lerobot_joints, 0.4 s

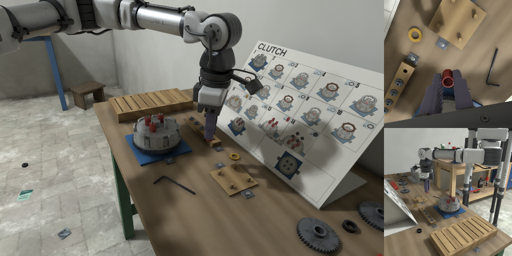R joints -4 96 91 109 -95 -87 -17, 543 -365 102, 0 0 -100, -100 -4 0, 16. Torso joints 623. Base. Camera 71 -459 392, 83 25 -51, 31 -95 5
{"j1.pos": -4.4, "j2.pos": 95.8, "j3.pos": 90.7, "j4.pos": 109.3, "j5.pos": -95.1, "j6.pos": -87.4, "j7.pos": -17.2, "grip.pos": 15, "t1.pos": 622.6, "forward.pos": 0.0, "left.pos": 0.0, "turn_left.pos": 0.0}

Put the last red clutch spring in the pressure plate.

{"j1.pos": -20.2, "j2.pos": 97.0, "j3.pos": 87.3, "j4.pos": 118.5, "j5.pos": -97.6, "j6.pos": -89.3, "j7.pos": -10.9, "grip.pos": 0, "t1.pos": 621.8, "forward.pos": 0.0, "left.pos": 0.0, "turn_left.pos": 0.0}
